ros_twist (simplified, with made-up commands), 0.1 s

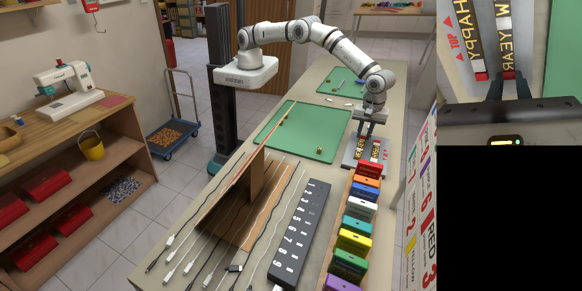R 730 -325 45, 0 0 -100, -100 -2 0, 21. Base. Camera 721 -1294 642, -48 65 -59, 84 54 -9

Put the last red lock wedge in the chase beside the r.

twist: {linear: {x: 0.002, y: 0.003, z: -0.036}, angular: {x: 0.00, y: 0.00, z: 0.00}}
gripper: {position: 0.013}
cmd_vel: {linear: {x: 0.000, y: 0.000}, angular: {z: 0.00}}
